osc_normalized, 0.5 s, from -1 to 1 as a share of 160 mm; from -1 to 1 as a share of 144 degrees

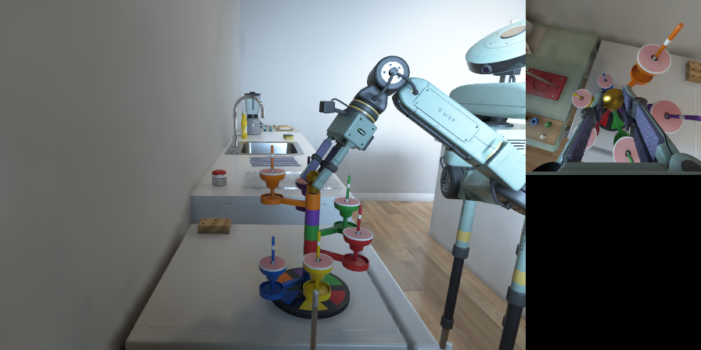R 748 323 1120, 56 12 -82, 21 -98 0, 28. Base. Camera 867 972 1292, -1 -97 -25, -100 1 0

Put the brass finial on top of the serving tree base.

[-0.003, 0.019, -0.001, 0.000, 0.000, -0.192, 0.70, 0.000, 0.000, 0.000]
